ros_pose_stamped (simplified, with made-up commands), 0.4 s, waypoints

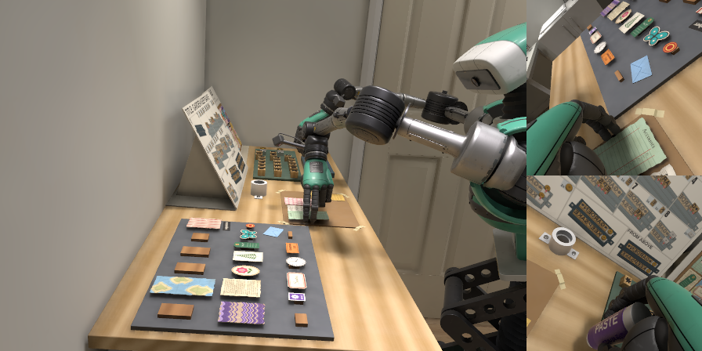R 620 -229 111, -9 -1 -100, 96 27 -9, 23, tips 15 27 124, 24 66 125, 6 64 125, -10 43 56, -22 42 51. L 524 60 20, -2 0 -100, 39 -92 -1, 57, tips 15 -11 124, 24 -84 125, 6 -83 125, -10 -40 65, -21 -39 58. Base. Camera 220 1129 440, 36 -89 -28, -92 -39 6
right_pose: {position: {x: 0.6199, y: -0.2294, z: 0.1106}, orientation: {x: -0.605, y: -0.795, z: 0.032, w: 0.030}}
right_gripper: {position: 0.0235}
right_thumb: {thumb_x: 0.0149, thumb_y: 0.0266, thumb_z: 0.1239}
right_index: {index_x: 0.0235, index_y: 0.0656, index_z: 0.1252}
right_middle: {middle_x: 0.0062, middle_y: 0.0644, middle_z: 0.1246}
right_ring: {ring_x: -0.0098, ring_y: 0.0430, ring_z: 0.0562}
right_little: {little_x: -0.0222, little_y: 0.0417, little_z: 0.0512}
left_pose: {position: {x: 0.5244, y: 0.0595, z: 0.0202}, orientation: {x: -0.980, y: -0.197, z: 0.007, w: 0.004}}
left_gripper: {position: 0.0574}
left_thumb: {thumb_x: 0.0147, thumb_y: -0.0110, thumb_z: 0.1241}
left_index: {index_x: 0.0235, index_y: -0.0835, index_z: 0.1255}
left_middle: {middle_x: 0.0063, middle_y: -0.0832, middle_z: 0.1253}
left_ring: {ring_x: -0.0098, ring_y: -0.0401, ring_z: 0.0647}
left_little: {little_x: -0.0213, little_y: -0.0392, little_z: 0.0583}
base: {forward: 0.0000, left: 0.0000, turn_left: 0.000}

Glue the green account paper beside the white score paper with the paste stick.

right_pose: {position: {x: 0.6149, y: -0.2236, z: 0.1103}, orientation: {x: -0.605, y: -0.795, z: 0.031, w: 0.029}}
right_gripper: {position: 0.0088}
right_thumb: {thumb_x: 0.0167, thumb_y: 0.0431, thumb_z: 0.1191}
right_index: {index_x: 0.0220, index_y: 0.0556, index_z: 0.1223}
right_middle: {middle_x: 0.0061, middle_y: 0.0588, middle_z: 0.1228}
right_ring: {ring_x: -0.0099, ring_y: 0.0424, ring_z: 0.0558}
right_little: {little_x: -0.0219, little_y: 0.0418, little_z: 0.0513}
left_pose: {position: {x: 0.5254, y: 0.0649, z: 0.0485}, orientation: {x: -0.980, y: -0.197, z: 0.007, w: 0.005}}
left_gripper: {position: 0.0682}
left_thumb: {thumb_x: 0.0147, thumb_y: -0.0052, thumb_z: 0.1240}
left_index: {index_x: 0.0235, index_y: -0.0885, index_z: 0.1255}
left_middle: {middle_x: 0.0063, middle_y: -0.0888, middle_z: 0.1253}
left_ring: {ring_x: -0.0098, ring_y: -0.0401, ring_z: 0.0657}
left_little: {little_x: -0.0213, little_y: -0.0392, little_z: 0.0593}
